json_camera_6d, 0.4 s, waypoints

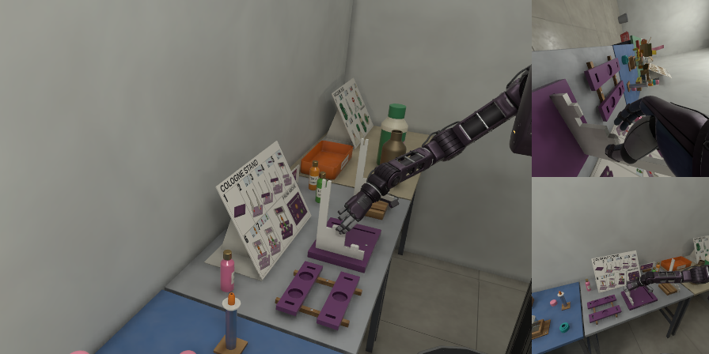R 229 148 1369, -59 62 52, -39 35 -85, 30, tips 12 18 105, 20 61 105, 5 61 105, -8 34 55, -18 32 50. Base. Camera 816, 4 -91 -42
{"arm": {"position": [0.229, 0.148, 1.369], "rotation": [0.711, 0.702, -0.037, -0.387, 0.347, -0.854], "gripper": 0.030, "thumb": [0.012, 0.018, 0.105], "index": [0.020, 0.061, 0.105], "middle": [0.005, 0.061, 0.105], "ring": [-0.008, 0.034, 0.055], "little": [-0.018, 0.032, 0.050]}, "base": [0.000, 0.000, 0.000]}

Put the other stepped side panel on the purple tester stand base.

{"arm": {"position": [0.272, 0.095, 1.388], "rotation": [0.728, 0.673, -0.131, -0.497, 0.386, -0.777], "gripper": 0.022, "thumb": [0.013, 0.027, 0.103], "index": [0.019, 0.058, 0.105], "middle": [0.005, 0.058, 0.104], "ring": [-0.008, 0.034, 0.053], "little": [-0.018, 0.033, 0.048]}, "base": [0.000, 0.000, 0.000]}
